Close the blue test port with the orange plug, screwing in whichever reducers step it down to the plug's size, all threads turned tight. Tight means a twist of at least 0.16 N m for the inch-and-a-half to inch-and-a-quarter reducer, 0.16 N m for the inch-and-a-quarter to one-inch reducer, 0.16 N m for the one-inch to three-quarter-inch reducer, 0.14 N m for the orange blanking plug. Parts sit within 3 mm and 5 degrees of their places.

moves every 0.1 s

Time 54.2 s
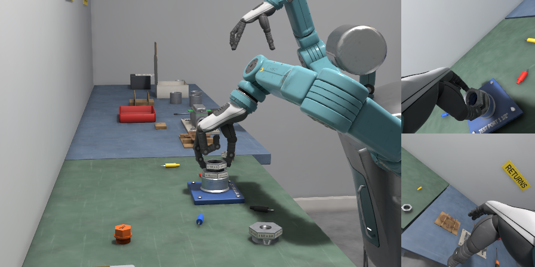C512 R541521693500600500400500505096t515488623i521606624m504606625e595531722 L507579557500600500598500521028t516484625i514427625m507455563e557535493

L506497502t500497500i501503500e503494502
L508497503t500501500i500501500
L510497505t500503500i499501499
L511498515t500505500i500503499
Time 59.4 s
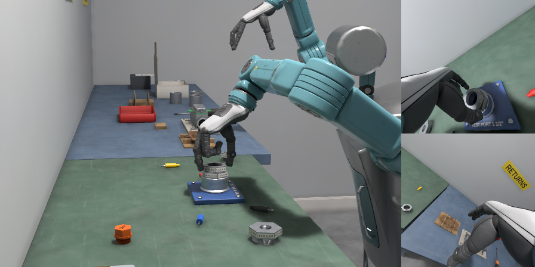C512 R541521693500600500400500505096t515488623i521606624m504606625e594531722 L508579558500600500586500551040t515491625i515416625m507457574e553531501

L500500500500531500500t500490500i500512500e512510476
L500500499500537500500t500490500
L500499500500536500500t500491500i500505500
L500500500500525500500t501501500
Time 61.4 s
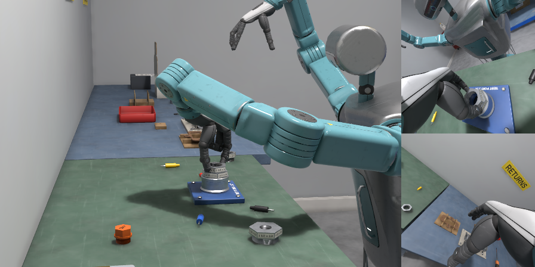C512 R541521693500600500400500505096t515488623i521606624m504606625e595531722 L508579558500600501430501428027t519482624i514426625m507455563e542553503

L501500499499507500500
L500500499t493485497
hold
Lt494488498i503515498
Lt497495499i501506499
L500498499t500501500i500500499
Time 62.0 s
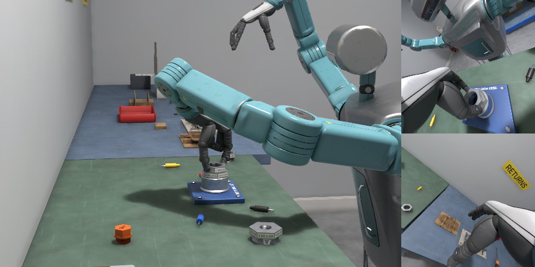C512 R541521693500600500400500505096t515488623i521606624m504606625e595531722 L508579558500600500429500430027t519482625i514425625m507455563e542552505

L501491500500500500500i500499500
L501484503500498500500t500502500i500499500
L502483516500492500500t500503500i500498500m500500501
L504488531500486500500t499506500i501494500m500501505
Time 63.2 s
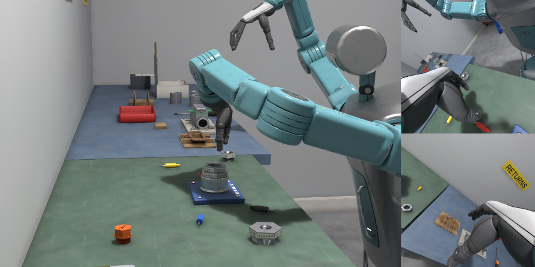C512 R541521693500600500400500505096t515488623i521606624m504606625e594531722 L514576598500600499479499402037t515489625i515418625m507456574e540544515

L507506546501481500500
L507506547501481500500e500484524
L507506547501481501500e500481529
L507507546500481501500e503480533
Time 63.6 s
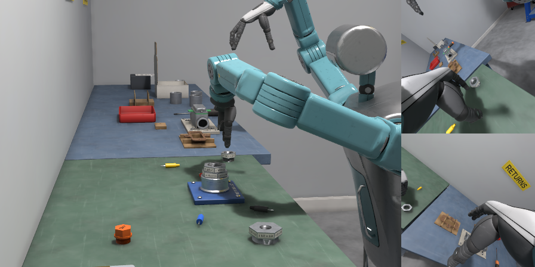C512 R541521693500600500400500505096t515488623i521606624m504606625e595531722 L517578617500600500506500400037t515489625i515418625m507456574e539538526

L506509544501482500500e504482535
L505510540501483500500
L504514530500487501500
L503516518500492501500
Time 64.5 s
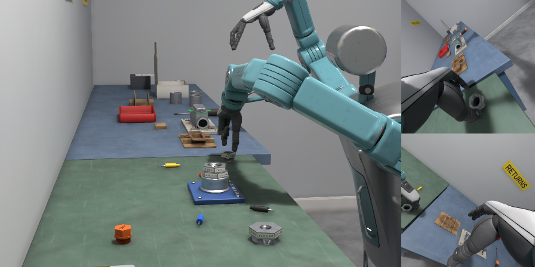C512 R541521693500600500400500505096t515488623i521606624m504606625e594531722 L520586636500600500533500406037t515489625i515418625m507456574e541532542

hold
L499499500
hold
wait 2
L499506500t500496500i501505501
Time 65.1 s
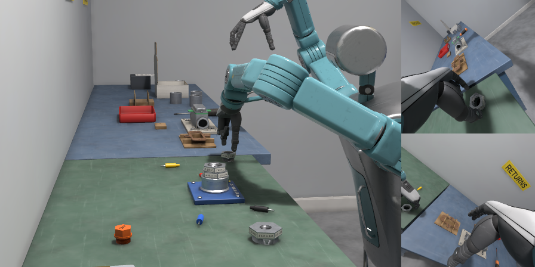C512 R541521693500600500400500505096t515488623i521606624m504606625e594531722 L520586636500600500533500406037t515489625i515418625m507456574e541532542

L498511499t500491500i501510501
L498513499t500489500i501512500
L499513499500499500500t500489500i500506500
L500510500t500497500i500506500
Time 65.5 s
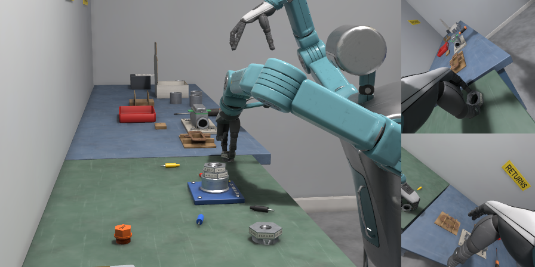C512 R541521693500600500400500505096t515488623i521606624m504606625e594531722 L519591635500600500533500406022t515479625i516428626m507456574e540534542

L501506500t500500499i500502499
L500503500t500497499i500507499m500500499
Lt500494498i500507498m500500497
Lt500493499
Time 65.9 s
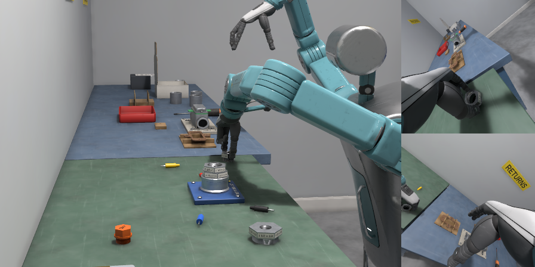C512 R541521693500600500400500505096t515488623i521606624m504606625e594531722 L520592635500600500534500406021t515479624i515430625m507456573e540534542

Li501506499m500500497
Lt501493499m500500497
Lm500500497
L500499500
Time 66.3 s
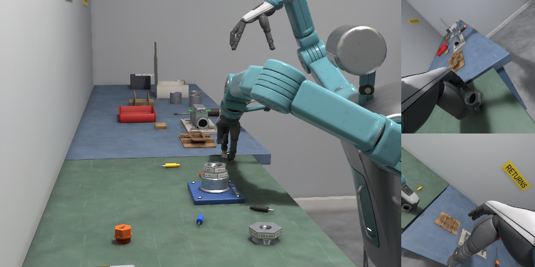C512 R541521693500600500400500505096t515488623i521606624m504606625e594531722 L519592635500600500534500406021t515479624i515430625m507456569e540534542

L500491499500499500500t500493499m500500497e504492501
L500482496500496500500
L498479484500490500500
L495481469500485500500m500499498
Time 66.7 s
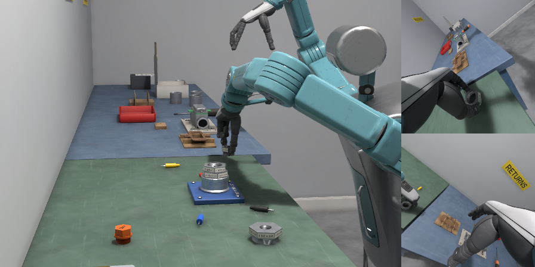C512 R541521693500600500400500505096t515488623i521606624m504606625e594531722 L519586633500600500540500408020t515479624i515430625m507456566e542530540

L493487457500482500500
L493493453500481500500e519479466
L493497452499481500500e516487465
L493497452499481500500e509501462
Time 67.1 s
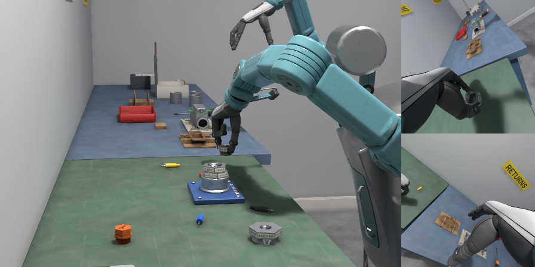C512 R541521693500600500400500505096t515488623i521606624m504606625e594531722 L516583616500600501560501420021t515479624i515430625m507455565e549522525

L493497452500481500500e506509461
L492496452500480500500e506512463
L493491453499480500500e510508466
L493487454499481500500e511508469
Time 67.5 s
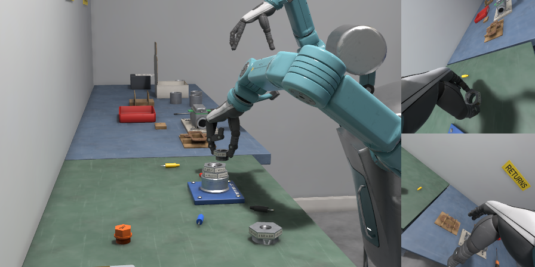C512 R541521693500600500400500505096t515488623i521606624m504606625e595531722 L513581596500600501581501441021t515479624i515430625m507455565e552526508

L493481457499481500500e510510472
L493478458500481499500e511508476
L494478458500481499500e511507479
L494479457499481500500e510507482
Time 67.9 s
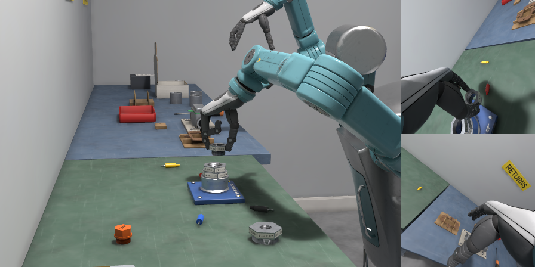C512 R541521693500600500400500505096t515488623i521606624m504606625e595531722 L510572575500600501595500469021t515479624i515430625m507455565e557530497

L494486458499482500500e510508482
L494495461499483500500e508511483
L496505471499488500500e503513488
L497513483500493500500e501512491
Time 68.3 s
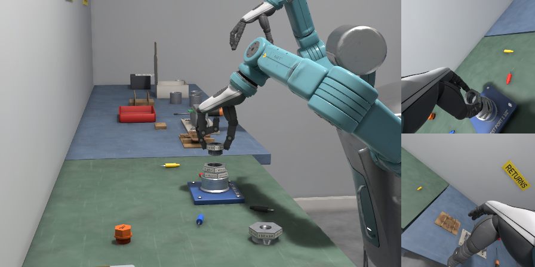C512 R541521693500600500400500505096t515488623i521606624m504606625e594531722 L508570559500600500600500492021t515479624i515430625m507455565e560535490

L498510493500497500500e501505496
hold
hold
hold
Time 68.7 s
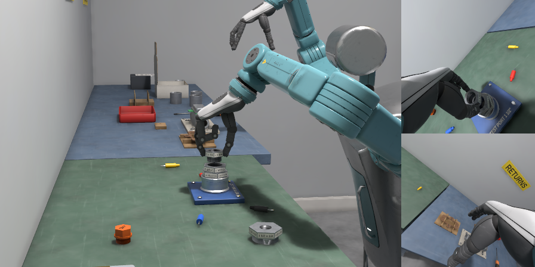C512 R541521693500600500400500505096t515488623i521606624m504606625e594531722 L507572557500600500600500495021t515479624i515430625m507455565e561536489

L501504500t501492499i501509498
L502507500t501490499i501511498m500500499
L501507500t501490498
L500505500t501489498
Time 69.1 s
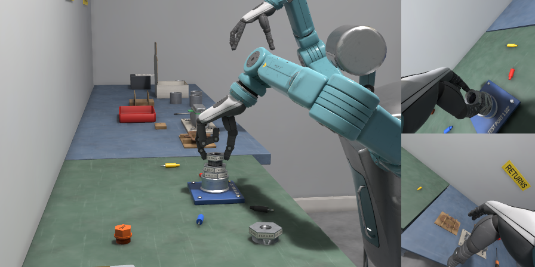C512 R541521693500600500400500505096t515488623i521606624m504606625e594531722 L508574557500600500600500494021t515479624i515430625m507455564e560537488

L500504500m500500499
L500503500500501500500
L500502500500507500500
L500501500500516500500
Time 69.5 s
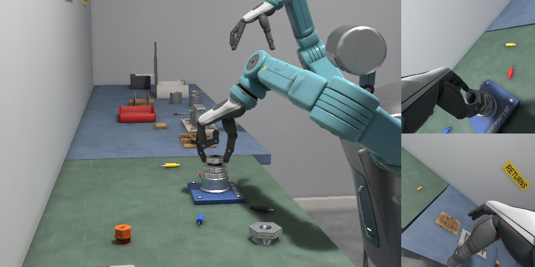C512 R541521693500600500400500505096t515488623i521606624m504606625e594531722 L508576557500600500600500491020t515478624i515430626m507455563e561538487

L500502500500530499500
L500502500500541499500e508517485
L500502500500544500500
L500502500500540500500
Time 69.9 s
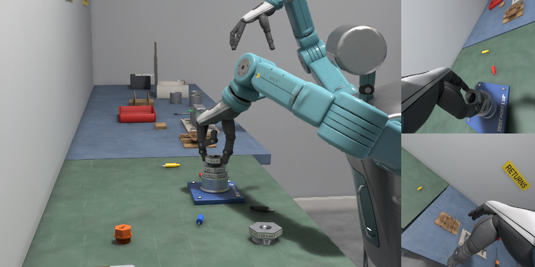C512 R541521693500600500400500505096t515488623i521606624m504606625e595531722 L507576557500600500582500442020t516478624i515430626m507455563e563544482

L500501500500525500500
L500501500
hold
hold
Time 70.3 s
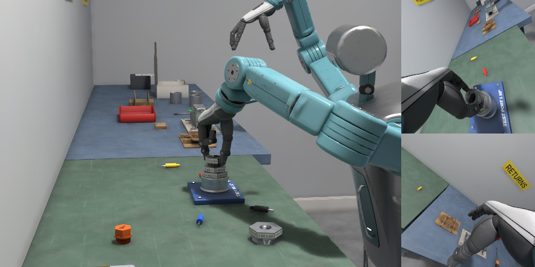C512 R541521693500600500400500505096t515488623i521606624m504606625e595531722 L507576557499600500567500426020t516478624i515430626m507455563e562547482

L502499499t499492499i501509498
L504497498t500497500i501503500
L505497496t500501500i501500500
L508497495t500503500i500501500
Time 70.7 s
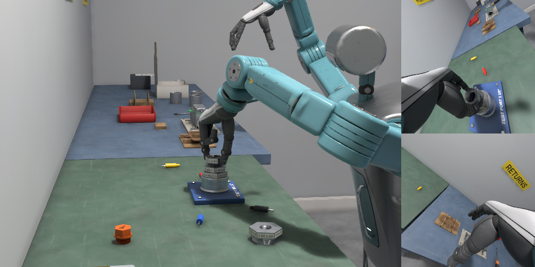C512 R541521693500600500400500505096t515488623i521606624m504606625e595531722 L508575557500600500567500426021t516477624i515426626m507455563e563547481

L516498498t500504500i500502499
L524499501t500504500i500504499
L526499493t500506500i501504499m500500502
L522500482t500506500i502505499m500501506
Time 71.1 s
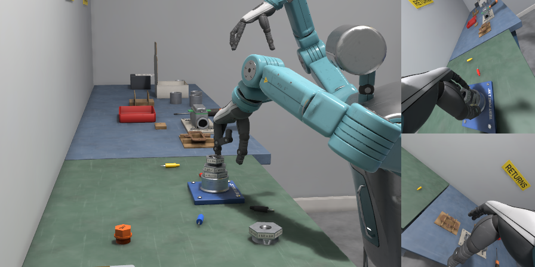C512 R541521693500600500400500505096t515488623i521606624m504606625e595531722 L517575555500600500567500426032t515483624i516416626m507455564e567548478

L510500474t500504500i501506499
L497500472i499506499m500500506
L483500478i499504499m500500506e505502497
L476501489i498500500
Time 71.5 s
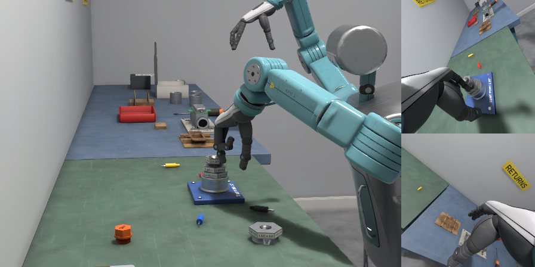C512 R541521693500600500400500505096t515488623i521606624m504606625e595531722 L515575546500600500567500426029t515485624i517426624m507456572e573551474

L475500504500500500500i498498500
L478501516i498495501
L489501524i499492501
L502501528i500491501
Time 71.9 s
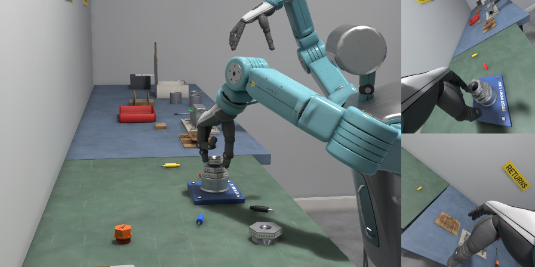C512 R540521693500600500400500505096t515488623i521606624m504606625e594531722 L508575552500600500567500426032t515485624i513421625m507456574e566549478

L516501523i501494501
L525501512
L527500498
L523500486i502506500e520502487
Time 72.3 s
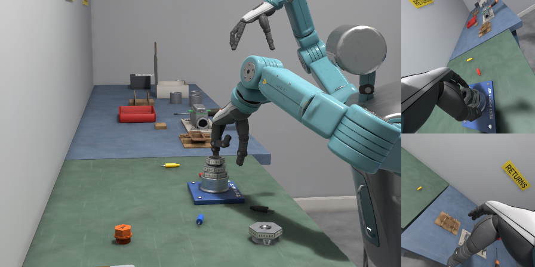C512 R541521693500600500400500505096t515488623i521606624m504606625e595531722 L517575556500600500567500425036t515485624i515412626m507456574e567548478

L513500476i501509500
L500501472i500511499
L485501476i498509499
L476501486i498503499
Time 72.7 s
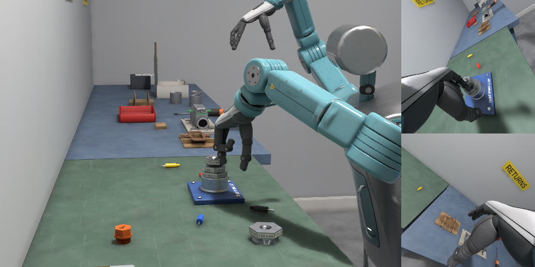C512 R541521692500600500400500505096t515488623i521606624m504606625e595531722 L515575546500600501566500425030t515486624i517426625m507456574e573551474

L475500501i498499500
L478501514i498497500
L488501523i498493501
L500501528i499491501
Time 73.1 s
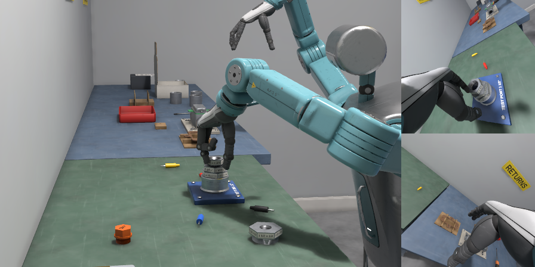C512 R540521692500600500400500505096t515488623i521606624m504606625e594531722 L508576551500600500568500426031t515485624i514423625m507456574e566549478

L515500525i500491501
L524500515
L527500500e514499491
L524501487i502505501
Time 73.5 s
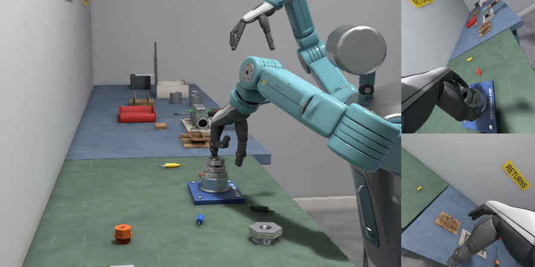C512 R541521693500600500400500505096t515488623i521606624m504606625e595531722 L516576556500600500567500426037t515485624i514411625m507456574e567548478

L515501478i502509500
L503501472i500513500
L488501474i499512500
L476501483i498506500
